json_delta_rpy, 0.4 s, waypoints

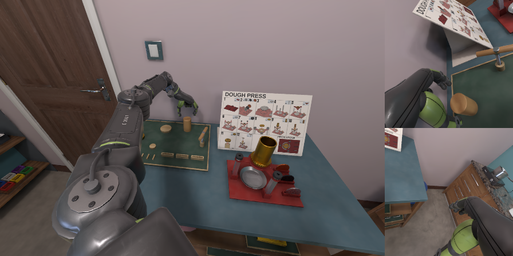R 423 -294 252, 0 0 -100, 100 0 0, 96, tips 15 -12 123, 21 106 124, 4 106 125, -13 107 122, -28 104 102. L 498 632 123, 0 0 -100, -89 46 0, 67, tips 15 -6 124, 23 -88 125, 6 -88 126, -10 -40 66, -22 -39 60. Base. Head 51 38. Camera 77 68 573, 50 61 -62, 77 -63 0

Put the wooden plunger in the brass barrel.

{"right": {"position": {"x": -0.2, "y": -0.1, "z": 0.0}}, "left": {"position": {"x": -0.4, "y": -0.1, "z": -31.0}, "grip": 0.56, "thumb": {"thumb_x": 0.1, "thumb_y": -7.3, "thumb_z": 0.0}, "index": {"index_x": 0.0, "index_y": 7.1, "index_z": 0.0}, "middle": {"middle_x": 0.0, "middle_y": 7.0, "middle_z": 0.0}, "ring": {"ring_x": 0.0, "ring_y": 0.0, "ring_z": 0.1}, "little": {"little_x": 0.2, "little_y": 0.0, "little_z": 0.1}}}
